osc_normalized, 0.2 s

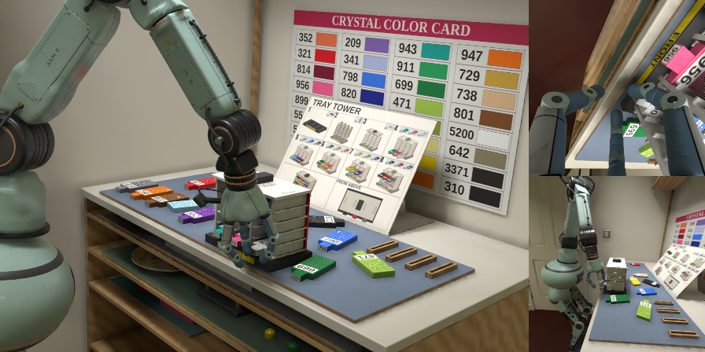R 298 -335 45, 20 -1 -98, 98 1 20, 36, tips 0 -27 146, 23 12 147, -22 13 146. Base. Camera -471 -1240 527, 64 73 -26, 76 -65 5

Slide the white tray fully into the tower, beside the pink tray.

[-0.020, 0.006, 0.013, 0.001, 0.000, 0.015, 0.48, 0.000, 0.000, 0.000, 0.000, 0.000, 0.000, 0.000, 0.000, 0.000, 0.000, 0.000, 0.000]
